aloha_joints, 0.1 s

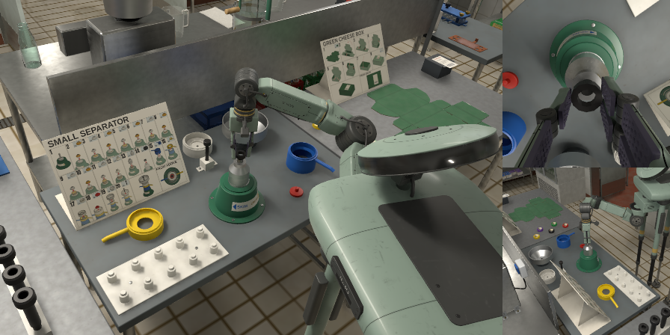R joints 26 109 -69 93 -69 109 -94, 669 195 234, 0 0 -100, 21 98 0, 33. Torso joints 605. Base. Camera -403 522 1130, 72 -25 -65, -26 -96 8
[0.457, 1.898, -1.203, 1.618, -1.204, 1.900, -1.642, 0.27, 0.605, 0.000, 0.000, 0.000]

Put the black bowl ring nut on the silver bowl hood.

[0.461, 1.888, -1.210, 1.632, -1.211, 1.889, -1.636, 0.18, 0.605, 0.000, 0.000, 0.000]
